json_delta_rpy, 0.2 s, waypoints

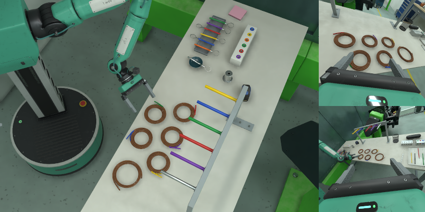R 549 -28 1291, 20 88 -44, 93 -31 -20, 110. L 391 523 960, 78 32 -54, 46 -87 15, 110. Camera 1164 370 2454, -44 13 -89, 31 95 -1

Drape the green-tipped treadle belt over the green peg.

{"right": {"position": {"x": 0.1, "y": -0.1, "z": 0.2}}, "left": {"position": {"x": -62.0, "y": 33.0, "z": -29.5}, "rotation": {"roll": 3.9, "pitch": 8.9, "yaw": 8.1}}}
